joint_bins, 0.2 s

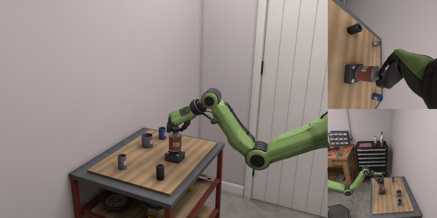R joints 52 4 92 -92 -50, 695 -230 150, 36 -52 -77, 83 56 1, 22, tips 15 21 124, 15 74 126, 6 43 74, -10 40 66. Torso joints 555. Base. Camera 362 970 647, 29 -91 -31, -95 -30 -1

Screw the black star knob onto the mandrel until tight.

151 131 96 106 184 15 129 140 125 130 117 124 128 127 126 128 128 126 128 128 128 128
